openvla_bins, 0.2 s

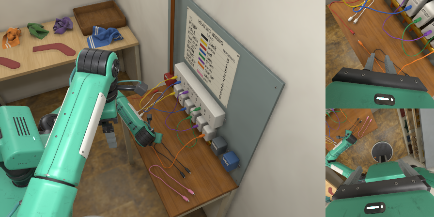R -139 47 734, 0 67 74, 16 73 -66, 110. L -41 142 1395, 18 8 98, 96 20 -19, 31. Base. Camera 2110, -1 -67 -74

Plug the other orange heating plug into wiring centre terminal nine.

128 128 128 128 128 128 255 116 126 143 127 108 106 71 128 128 128
